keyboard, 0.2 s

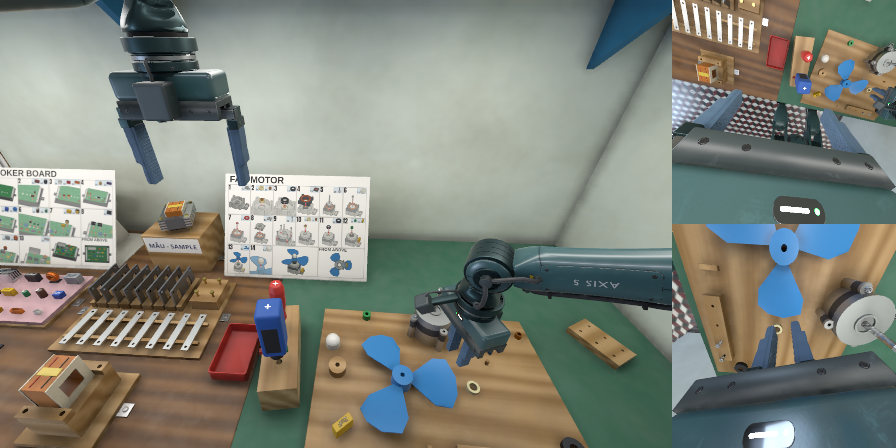R 224 476 308, 1 100 0, -25 0 97, 21. L -183 146 350, 0 100 0, 100 0 -5, 110. Base. Camera 586, 0 54 84, 100 0 0

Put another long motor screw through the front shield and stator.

R> d22 f4 s43 q1
